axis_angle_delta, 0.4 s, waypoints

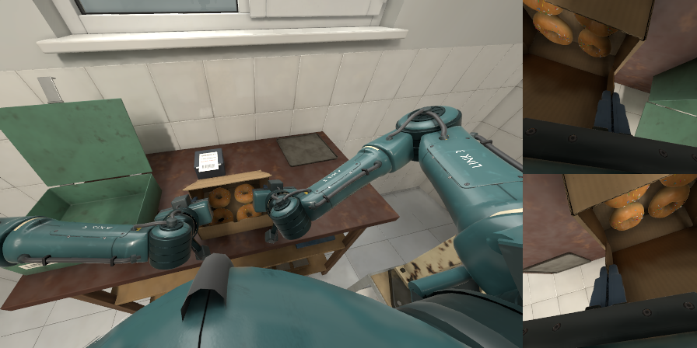R 439 -113 150, 83 -1 -55, 7 99 9, 1. L 436 102 153, 83 1 -55, -6 100 -8, 1. Base. Head -13 45. Camera 109 -18 556, 69 -16 -71, -22 -97 0

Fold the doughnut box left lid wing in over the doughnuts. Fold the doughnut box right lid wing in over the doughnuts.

right position: -0.7 0.1 -1.6; rotation: -0.12 -0.99 0.11 5.3; gripper: 2.6
left position: -0.7 0.0 -1.5; rotation: 0.07 -0.98 -0.19 5.3; gripper: 2.6
base: 0.0 0.0 0.0
